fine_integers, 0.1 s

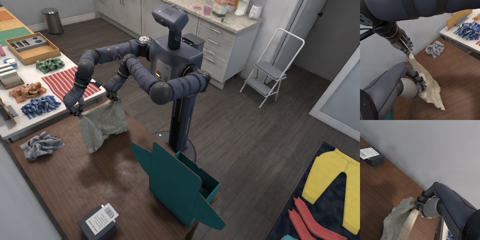R 619 -55 283, -1 5 -100, 99 15 -1, 0, tips 14 44 124, 21 53 126, 6 51 125, -12 47 122, -28 49 110. L 421 -66 283, 0 -6 -100, -100 3 -1, 0, tips 16 -41 124, 22 -53 126, 8 -51 125, -13 -47 122, -27 -49 109. Base. Camera 868 768 1057, -55 -44 -71, -70 71 11
61885,-5480,28334,-20242,-23488,-431,0,1449,4365,12360,2140,5254,12588,594,5136,12509,-1212,4728,12182,-2763,4871,10955,42085,-6621,28348,21607,-22272,709,0,1630,-4101,12409,2197,-5251,12609,784,-5100,12531,-1276,-4698,12165,-2748,-4863,10891,0,0,0

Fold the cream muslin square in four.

61818,-3204,25716,-20240,-23495,-459,0,2126,8278,9893,1898,2770,11271,506,3934,11854,-1212,4722,12182,-2800,4952,10950,42015,-4344,25733,21615,-22278,683,0,2158,-8094,9982,1815,-2800,11353,513,-3911,11920,-1274,-4685,12160,-2711,-4926,10868,0,0,-1
